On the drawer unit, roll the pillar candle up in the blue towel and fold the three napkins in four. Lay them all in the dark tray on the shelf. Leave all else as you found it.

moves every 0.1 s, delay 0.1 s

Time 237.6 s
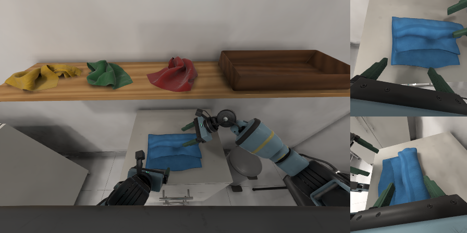C549 R512627323424565500499499600076e604597269 L479632290509581559599500486107e425627211 E500549

R542498485500508505500 L518490517500492500500
R541498485500508505500 L518490517500492500500
R541499485500509505495 L518490517500492500500
R542499485500509505500 L518490516500491500500e529497522
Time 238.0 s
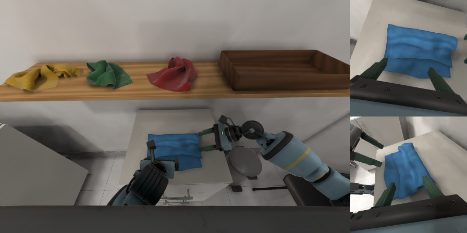C549 R531627316420559510512499599066e621595253 L487628297501581559600500498107e440628220 E500549

R532499489500506503500 L516493519500493500500
R515499495 L512498525
L509502530
L508503531
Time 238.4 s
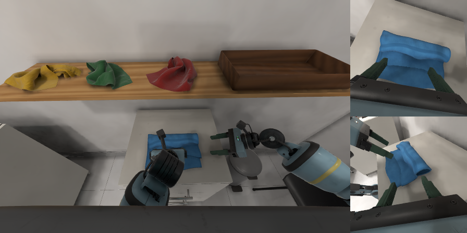C549 R541626313419556516519500598066e630589241 L494626309496581559600500506107e452626231 E500549

L509502531
L510502530
L507504525
L503509514
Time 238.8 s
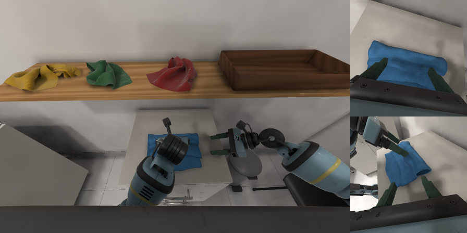C549 R541626313419556516519500598066e630589241 L497627321496581559600500506107e456623240 E500549

L500511507
L499512504
L500509503
L500505502
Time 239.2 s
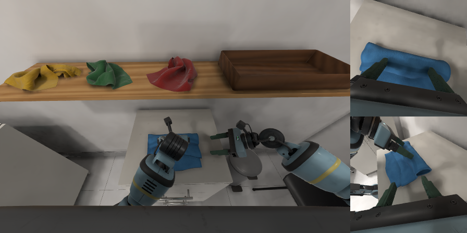C549 R541626313419556516519500598066e630589241 L497631323497581559600500505107e455623240 E500549

hold
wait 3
L500502500
L500503501
L500502506
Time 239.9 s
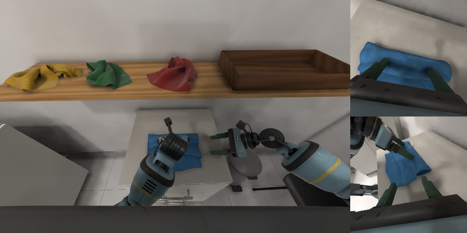C549 R541626313419556516519500598066e630589241 L497632324497581559600500505107e455623239 E500549

L500502511
L500502514
L500501515e499496512
L500502515
